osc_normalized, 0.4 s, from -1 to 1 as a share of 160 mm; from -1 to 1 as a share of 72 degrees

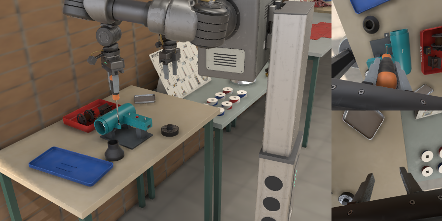R 469 -321 151, 0 1 -100, -19 -98 0, 56. L 510 93 239, 0 2 -100, 82 -57 -1, 29. Base. Camera -276 1201 791, 41 -80 -44, -90 -44 -4

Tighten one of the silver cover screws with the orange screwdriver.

[0.000, 0.000, 0.000, 0.000, 0.000, 0.000, -0.02, -0.005, 0.001, -0.033, 0.001, -0.001, 0.533, 1.00, 0.000, 0.000, 0.000]
